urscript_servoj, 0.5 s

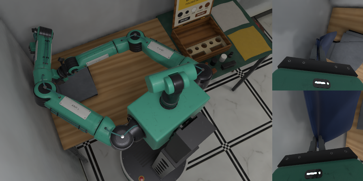R joints 86 -12 -94 64 -94 25 91, 614 382 301, 21 84 -50, -12 -49 -86, 8. L joints 100 25 -107 58 76 -92 -162, 796 330 306, 13 47 -87, -21 -84 -49, 7. Torso joints 691. Base. Camera -145 383 1559, 30 -28 -91, -63 -78 3
servoj([1.4995, -0.2075, -1.6461, 1.1204, -1.6382, 0.4392, 1.5963]) # right
rq_move(237) # right
servoj([1.7385, 0.4349, -1.8689, 1.0104, 1.3238, -1.6058, -2.8305]) # left
rq_move(239) # left
set_torso([0.691])
set_base([0.000, 0.000, 0.0000])

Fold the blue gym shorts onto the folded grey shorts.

servoj([1.4995, -0.2046, -1.6456, 1.1263, -1.6388, 0.4368, 1.5950]) # right
rq_move(242) # right
servoj([1.7383, 0.4337, -1.8678, 1.0108, 1.3242, -1.6050, -2.8278]) # left
rq_move(243) # left
set_base([0.000, 0.000, 0.0005])
